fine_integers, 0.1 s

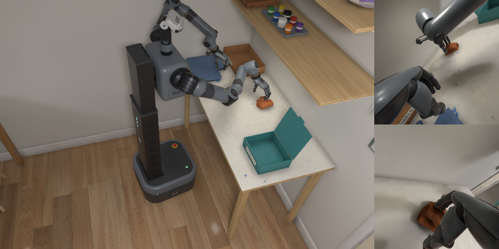R 688 -148 69, -1 1 -100, 52 -86 -1, 81, tips 17 0 124, 28 95 125, 6 99 124, -17 94 121. L 523 136 141, -1 0 -100, -82 57 0, 32, tips 17 -22 124, 26 -71 125, 6 -71 124, -15 -71 121. Base. Camera -484 -1340 1482, 30 60 -74, 90 -43 2
68805,-14835,6869,-30179,-8405,133,8052,1675,-14,12367,2794,9458,12474,560,9917,12372,-1678,9373,12149,52293,13601,14139,14600,-27736,-7,3201,1690,-2246,12380,2571,-7092,12456,560,-7102,12424,-1476,-7128,12096,0,0,0

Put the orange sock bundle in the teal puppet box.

68735,-15174,8808,-28250,-13451,149,9600,1678,-1313,12169,2895,10561,12373,560,10696,12467,-1751,10477,12144,52280,13552,14154,14608,-27746,-16,3243,1701,-2251,12382,2580,-7084,12459,560,-7107,12421,-1522,-7128,12094,-6,0,-1
